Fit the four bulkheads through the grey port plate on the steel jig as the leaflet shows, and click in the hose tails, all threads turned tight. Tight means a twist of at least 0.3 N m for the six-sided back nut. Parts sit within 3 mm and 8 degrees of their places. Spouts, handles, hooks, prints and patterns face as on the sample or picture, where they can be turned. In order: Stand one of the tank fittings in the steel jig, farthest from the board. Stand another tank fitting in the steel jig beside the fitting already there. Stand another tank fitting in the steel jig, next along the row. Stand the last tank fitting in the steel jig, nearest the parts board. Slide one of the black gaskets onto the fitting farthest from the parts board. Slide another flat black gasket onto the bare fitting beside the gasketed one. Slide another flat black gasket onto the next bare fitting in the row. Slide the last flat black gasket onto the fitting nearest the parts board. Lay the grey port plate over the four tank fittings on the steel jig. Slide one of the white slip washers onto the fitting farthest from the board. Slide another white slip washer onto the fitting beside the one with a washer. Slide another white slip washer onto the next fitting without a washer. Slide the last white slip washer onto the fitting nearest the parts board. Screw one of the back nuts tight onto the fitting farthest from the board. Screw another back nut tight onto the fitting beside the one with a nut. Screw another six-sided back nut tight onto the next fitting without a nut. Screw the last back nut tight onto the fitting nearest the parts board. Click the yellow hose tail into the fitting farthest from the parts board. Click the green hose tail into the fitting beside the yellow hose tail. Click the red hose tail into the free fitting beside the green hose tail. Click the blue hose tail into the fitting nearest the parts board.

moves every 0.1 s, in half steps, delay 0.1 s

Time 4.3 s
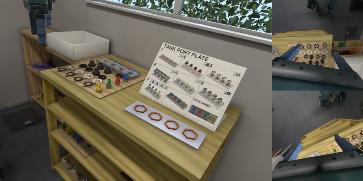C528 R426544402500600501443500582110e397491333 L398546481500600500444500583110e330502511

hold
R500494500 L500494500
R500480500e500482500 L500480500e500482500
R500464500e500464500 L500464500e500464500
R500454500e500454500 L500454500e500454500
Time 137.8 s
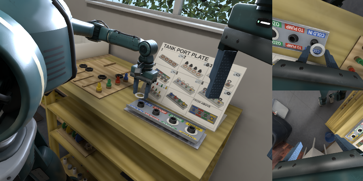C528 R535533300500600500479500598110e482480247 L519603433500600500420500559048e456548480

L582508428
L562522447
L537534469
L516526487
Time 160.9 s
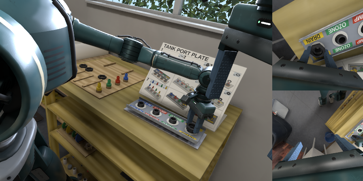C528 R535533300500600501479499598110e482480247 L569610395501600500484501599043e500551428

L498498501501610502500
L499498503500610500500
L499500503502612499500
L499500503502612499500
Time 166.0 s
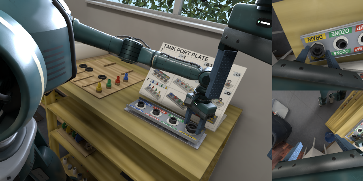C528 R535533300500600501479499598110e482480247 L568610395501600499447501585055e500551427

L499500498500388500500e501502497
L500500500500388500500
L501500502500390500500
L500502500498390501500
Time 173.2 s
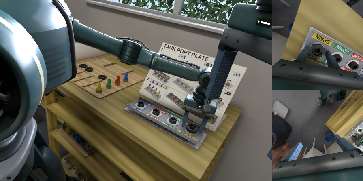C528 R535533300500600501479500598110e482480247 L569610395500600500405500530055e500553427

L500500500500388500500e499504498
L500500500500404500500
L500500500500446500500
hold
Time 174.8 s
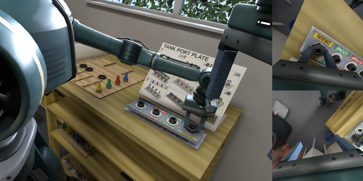C528 R535533300500600501479499598110e482480247 L569611395501600500409501542043e500553426

L497500499500612500500
L497500499500612500500
L497500499500612500500
L498500501501612502500e503488501
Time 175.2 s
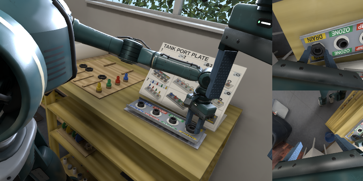C528 R535533300500600501479499598110e482480247 L569611395501600500467501594043e500552427

L498500501501612502500
L498500501501612502500
L498500501500612500500
L498500501500610500500
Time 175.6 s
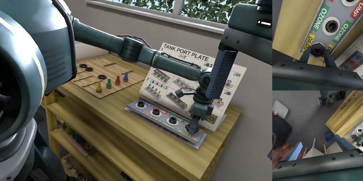C528 R535533300500600501479499598110e482480247 L569611395501600500546500589043e500550427

L498500501500610500500
L498500501503612501500e502488499
L498500501503612501500
L499500503502612499500
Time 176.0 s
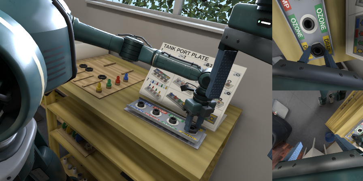C528 R535533300500600501479500598110e482480247 L569611395501600500596500529043e500549428

L499500503500612500500
L499500503500612500500
L501500502502610499500
L501500502502612499500e504492498
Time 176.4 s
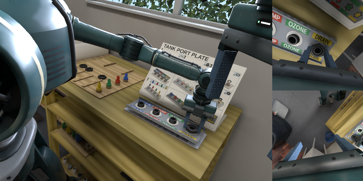C528 R535533300500600501479499598110e482480247 L568611395500600499587499451043e501549428

L501500502502612499500
L501500502502612499500
L501500502500612500500
L501498502500594500500
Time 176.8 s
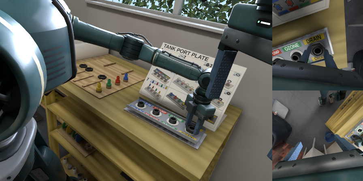C528 R535533300500600501479499598110e482480247 L568611395500600500525500403043e501548428

L503498501502554499500
hold
hold
hold
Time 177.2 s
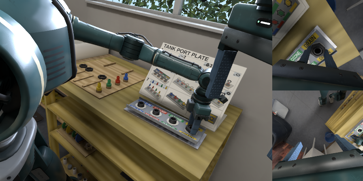C528 R535533300500600501479499598110e482480247 L568611395500600500491500400043e501548427

L503498501499500498512
hold
L499500498
hold
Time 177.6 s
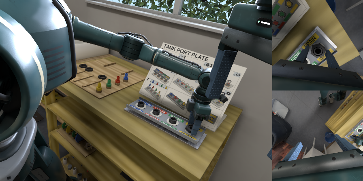C528 R535533300500600501479500598110e482480247 L569611395500600499491499400055e501548428

L500502500500496500500
L500500500500462500500e504496498
L500500500500420500500
L500500500500396500500
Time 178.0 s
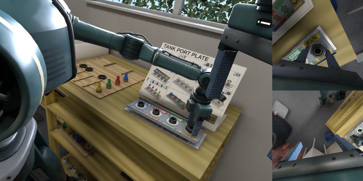C528 R535533300500600501479500598110e482480247 L569611395501600500509500400055e501547428

L500500500500390500500
L500500500500388500500e501500497
L500500500498388501500
L500500500498388501500
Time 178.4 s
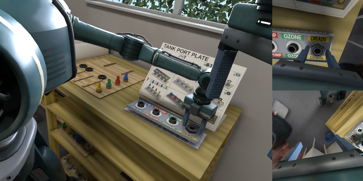C528 R535533300500600501479500598110e482480247 L569611395501600500577499437055e501548428

L498502501499388503500
L500500500501390502500e499500498
L500500500500390500500
L500498500500388500500
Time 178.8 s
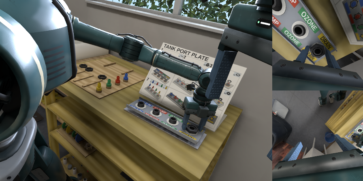C528 R535533300500600501479499598110e482480247 L569611395500600500599500512055e501549427

L500500500500388500500
L500500500500388500500
L500500500500388500500e500500500
L498502501500388500500
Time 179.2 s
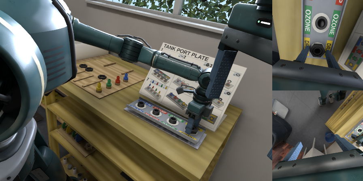C528 R535533300500600501479499598110e482480247 L569611395501600500560500580055e500550427

L500500500500390500500
L500502500498390501500
L500500500498388501500
L500500500500388500500
